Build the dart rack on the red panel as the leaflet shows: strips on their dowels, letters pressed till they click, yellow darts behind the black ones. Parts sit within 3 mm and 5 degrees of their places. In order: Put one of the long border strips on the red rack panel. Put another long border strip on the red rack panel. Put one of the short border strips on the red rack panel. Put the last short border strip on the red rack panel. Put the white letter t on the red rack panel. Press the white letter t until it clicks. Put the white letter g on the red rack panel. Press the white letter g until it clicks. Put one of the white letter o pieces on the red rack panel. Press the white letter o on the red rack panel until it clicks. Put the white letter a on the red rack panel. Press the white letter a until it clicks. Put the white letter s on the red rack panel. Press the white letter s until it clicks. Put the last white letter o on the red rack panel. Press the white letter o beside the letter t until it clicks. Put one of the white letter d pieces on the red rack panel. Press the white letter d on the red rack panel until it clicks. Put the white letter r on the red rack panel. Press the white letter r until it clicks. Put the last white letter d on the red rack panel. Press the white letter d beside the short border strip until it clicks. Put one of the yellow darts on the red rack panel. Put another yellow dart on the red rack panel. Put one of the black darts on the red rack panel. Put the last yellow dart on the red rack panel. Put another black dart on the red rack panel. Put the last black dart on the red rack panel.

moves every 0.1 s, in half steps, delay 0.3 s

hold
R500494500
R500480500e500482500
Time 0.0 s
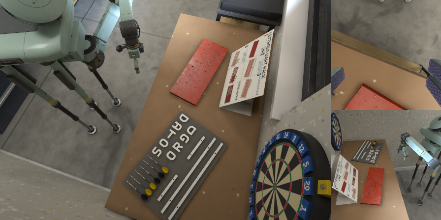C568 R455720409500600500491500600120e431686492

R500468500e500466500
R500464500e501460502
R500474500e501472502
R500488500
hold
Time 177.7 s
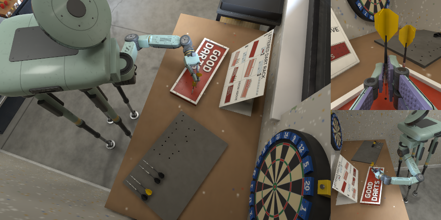C568 R539748399524519405403500476005e437755475

R500508500
R500508500
R501510502
R503510501
R503508501
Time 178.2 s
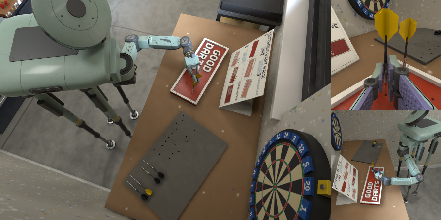C568 R539751399524519405403500476005e437756474

R503508501
R501508502
R501508502
R501506502
R501504502
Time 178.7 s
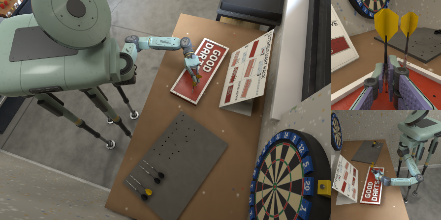C568 R539753399524519405403500476005e437758474

hold
hold
R501502502502500499512
hold
hold
R499500498
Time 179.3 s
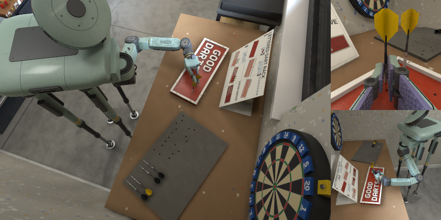C568 R539754400524518405403500476005e437758473

hold
hold
hold
R494494526
R494488551
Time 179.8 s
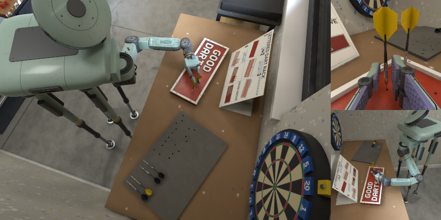C568 R539754400524519405403500476018e437758473

R518476563503500501500
R548464563508500502500
R571456568519500506500e571418525
R582448572526498506500e581394524
R592442557532498508500
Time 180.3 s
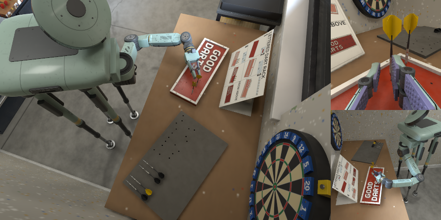C568 R541751410524520405403500476018e437756474

R591444526537498510500
R560464460540498510500
R522490402542496511500
R499508371544496510500e534392486
R489514367547496511500
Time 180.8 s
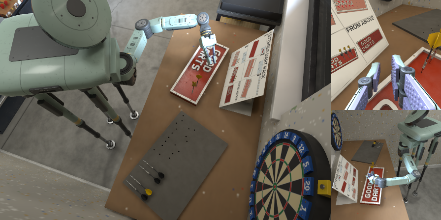C568 R561738423522543413403500475018e459730478

R484518370545496512500
R483516368546498514500
R482516371546498514500e585402422
R483514373545498512500e604448414
R483514373545498512500e618488407
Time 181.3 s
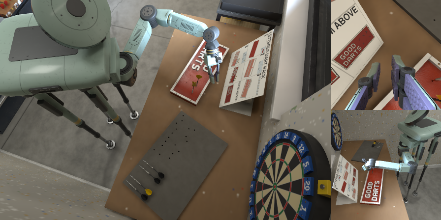C568 R562739390516579440404499473018e472701472

R484512374542494511500e625510391
R485512372541484512500e620510369
R484512374537476514500e605508354
R474512376533470514500e588512348
R460514376531464515500e567504346
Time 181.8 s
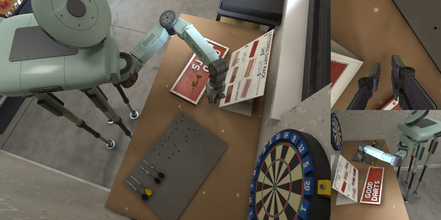C568 R558743356507597477405500469018e500689448

R443516386525462512500
R422512394516462509500
R406512414507462505500
R393512428501464502500e507502451
R383512436498470501500e510516463
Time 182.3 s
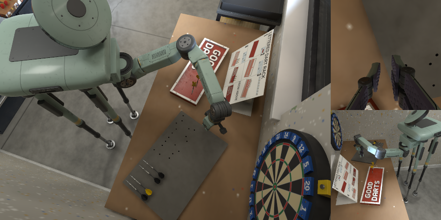C568 R547747324496600505418500442018e521690409

R382512441498476501500e505508459
R380510442e500496450
R384510445e499498439
R381512444e504520432
R383512443e502526424
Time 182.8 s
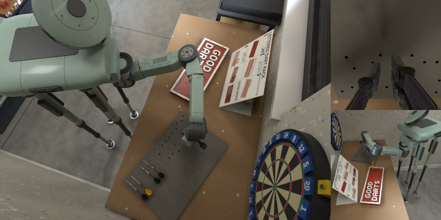C568 R518750306494600506437500422018e523690394

R385512439
R392512435
R407514432
R431512435498498501500
R457512441
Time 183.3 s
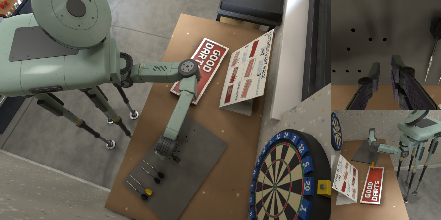C568 R487753290493600506437500422018e522692375

R479510452
R494506472
hold
hold
hold
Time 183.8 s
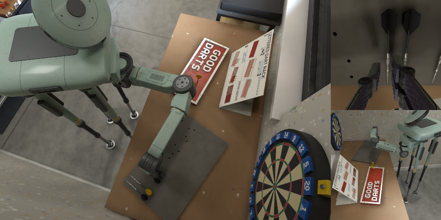C568 R473756275493600506438500422018e516693355

R500522500500502500500
R499542503
R499542503
R500524500
R500512500
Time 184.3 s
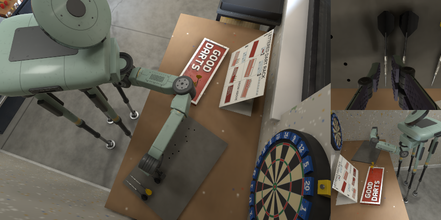C568 R473759275493600505437500422018e516694354

R500508500
R502506499
hold
R500500500
R500500500500500500482
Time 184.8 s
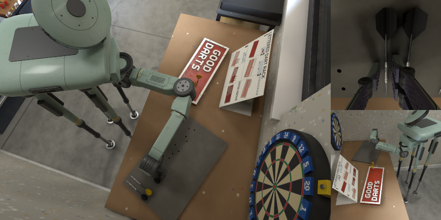C568 R473764275493600505437500422018e516696353

hold
R500500500
hold
hold
hold
hold
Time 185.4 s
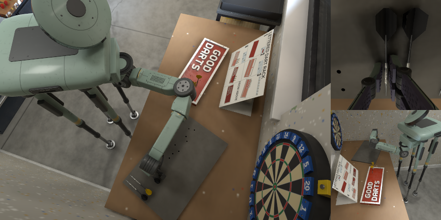C568 R473764275493600505437500422007e516697353

hold
hold
hold
R500480500
R506462499
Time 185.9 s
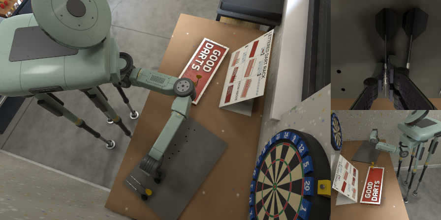C568 R473764275493600505437500422006e516697353

R538462491500502500500
R576472484500506500500
R606478481499512498500
R620476490494516494500
R620472519489520488500
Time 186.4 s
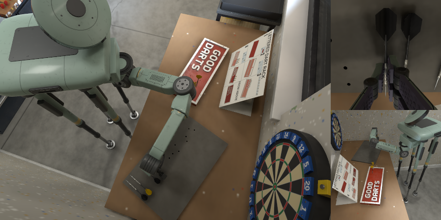C568 R476758274493600505437500423005e516694354

R605472555483524482500
R578474590477526478500e530484639
R550480614475526479500e525494668
R531484624472526481500e510506683
R524486628470528482500e492520695
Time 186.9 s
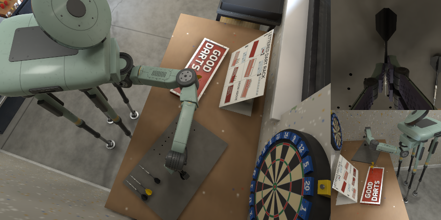C568 R505752277501600498425500434005e520693367

R519486628467528481500e473546706
R519486628465528482500
R519486628462528484500
R518486626461528487500
R513486625460526490500
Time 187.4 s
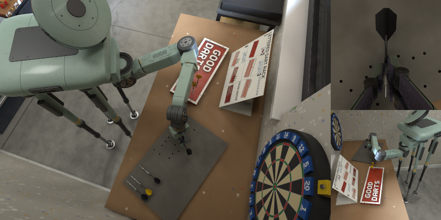C568 R514747306515595473412500452005e521696417

R507486626459524491500
R497488629457522492500
R484490627458518493500e321674540
R471492627459512495500
R460494624461504496500
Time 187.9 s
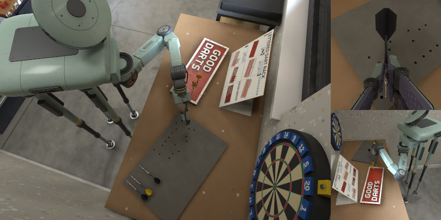C568 R518743343515573434403500477005e488732465

R451496620464498497500
R448498619465494498500
R459504618467492497500
R478510610471492497500
R518522572476496497500
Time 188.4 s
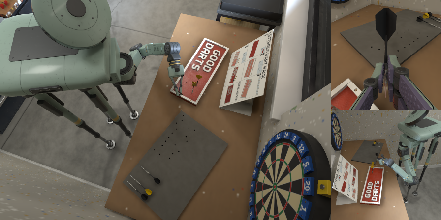C568 R510741376516543411401501483005e440773465

R557530526481498499500
R565530494
R549520485
R530510488
R515506494
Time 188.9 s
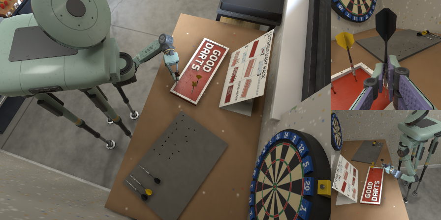C568 R510744398524519405403500476005e426789449

hold
hold
hold
Re493492508
Re479476525
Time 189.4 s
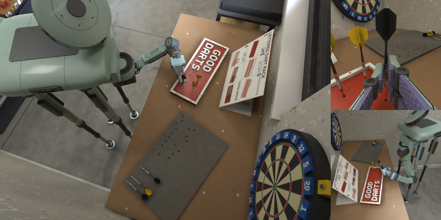C568 R517747396524518405403499476005e430790449

Re471462539
R500500500e468454542
Re469452539
Re477462528
hold
hold
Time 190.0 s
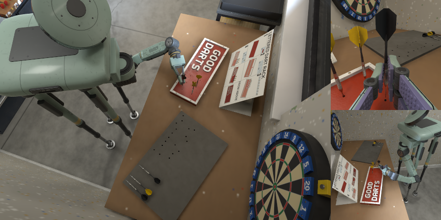C568 R517747396523518405403499476005e426783456

hold
R500500500497500499500
R502504499492498498500
R502508499489498497500
R500510500
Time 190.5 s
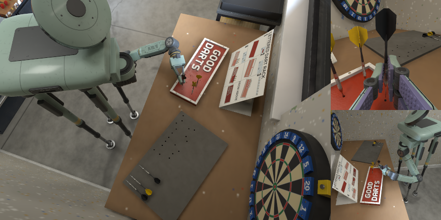C568 R517747396524518405403499476005e423778459

R500510500
R500512500
R500510500
R500510500
R500508500
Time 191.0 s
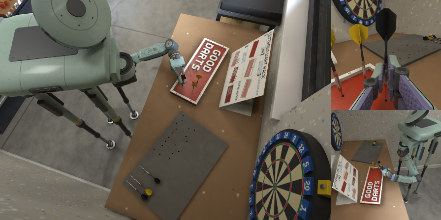C568 R517749396525512404403499475005e422782455

R500508500
R500508500
R501510502
R501510502
R503508501
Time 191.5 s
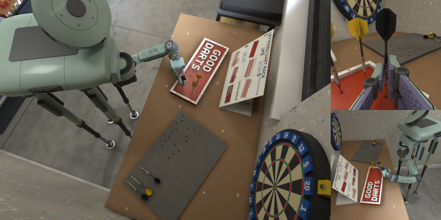C568 R517751396525513404403499475005e421783454

R503506501
R503506501
R503508501
hold
hold
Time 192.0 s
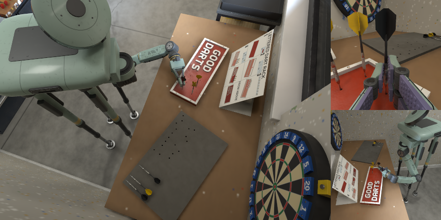C568 R518753396524512404403499475005e421784453

R503502501502500499512
hold
R500502500
hold
hold
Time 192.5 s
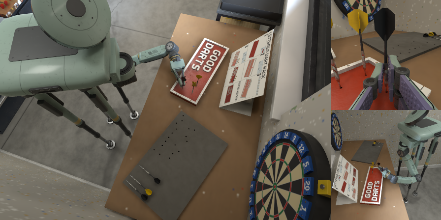C568 R518754396524513404403499476009e421784453

hold
R498496501504500500500
R496494500508500502500
hold
R500502500503500501500
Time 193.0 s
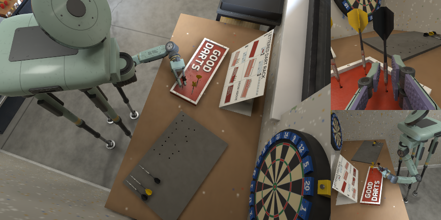C568 R518755396524513404403499475018e421784453

hold
hold
R500500500500500500482
hold
hold
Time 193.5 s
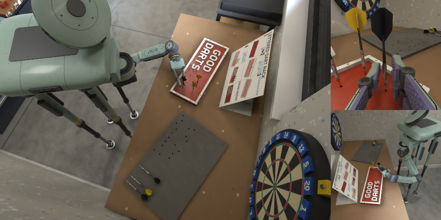C568 R517754396524517404403499475018e421782455

hold
hold
hold
hold
hold
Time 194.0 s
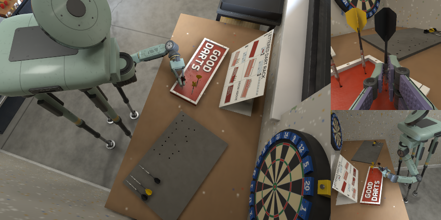C568 R517754396524517404403499475006e421782455

hold
hold
R500498500
R500494500
R499492498
R501494497502500499500
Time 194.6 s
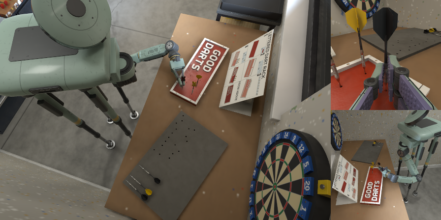C568 R517754396524517404403499476005e421782455

hold
R502498499
hold
R503502501
R504504500
